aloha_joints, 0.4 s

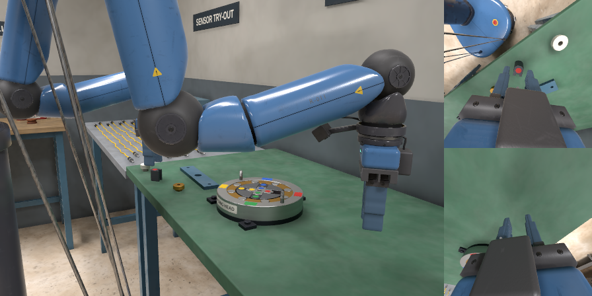R joints 27 4 105 0 -109 24, 413 -389 947, 0 0 -100, -78 -63 0, 31. L joints 4 -22 124 0 -102 125, 295 230 922, 0 0 -100, 78 63 0, 36. Torso joints 799. Base. Camera -86 -719 1188, 53 82 -23, 84 -54 0
[0.066, -0.387, 2.172, -0.001, -1.788, 2.188, 0.38, 0.480, 0.071, 1.825, 0.000, -1.895, 0.412, 0.33, 0.799, 0.000, 0.000, 0.000]

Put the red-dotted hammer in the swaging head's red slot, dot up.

[0.050, -0.377, 2.110, -0.002, -1.735, 2.195, 0.38, 0.480, 0.071, 1.825, 0.001, -1.895, 0.412, 0.33, 0.799, 0.000, 0.000, 0.000]
